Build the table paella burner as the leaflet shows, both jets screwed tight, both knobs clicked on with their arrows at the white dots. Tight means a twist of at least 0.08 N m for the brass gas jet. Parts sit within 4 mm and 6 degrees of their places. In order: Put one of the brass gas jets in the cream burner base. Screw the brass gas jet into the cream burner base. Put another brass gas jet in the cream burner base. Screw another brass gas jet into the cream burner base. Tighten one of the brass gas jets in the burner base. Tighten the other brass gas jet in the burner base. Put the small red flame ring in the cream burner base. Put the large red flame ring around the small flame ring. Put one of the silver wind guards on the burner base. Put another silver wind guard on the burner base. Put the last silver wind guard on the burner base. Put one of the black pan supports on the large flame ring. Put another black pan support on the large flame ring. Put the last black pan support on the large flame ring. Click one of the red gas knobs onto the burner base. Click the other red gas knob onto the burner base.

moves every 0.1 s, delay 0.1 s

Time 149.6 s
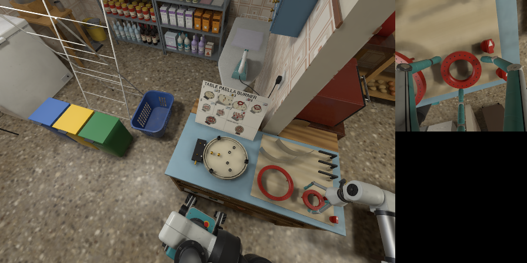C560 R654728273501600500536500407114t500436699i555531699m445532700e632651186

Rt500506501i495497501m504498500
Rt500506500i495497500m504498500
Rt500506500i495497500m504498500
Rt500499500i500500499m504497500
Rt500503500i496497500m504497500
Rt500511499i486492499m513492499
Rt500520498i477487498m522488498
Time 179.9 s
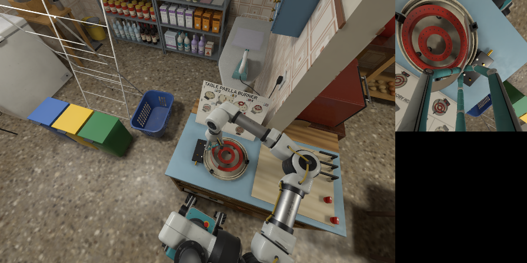C561 R518713345499600500402499520005t500494698i510504700m490503700e592640295

hold
hold
hold
hold
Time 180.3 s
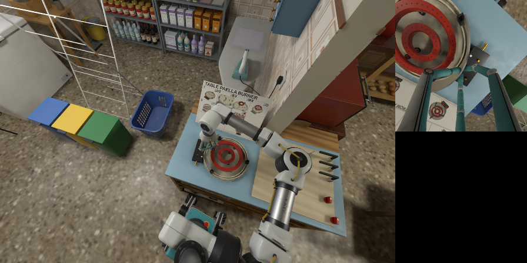C561 R513717346499600500404499528005t500494698i510504700m490503700e588641297

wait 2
R498500499501500499500
R497503499502499498500
R497507499
R497511499
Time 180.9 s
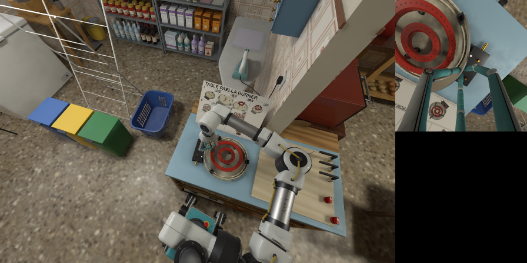C561 R513718346500600502404500527005t500494698i510504700m490503700e588641297

R498515499501499499500
R499517499
R499517499
R499516499
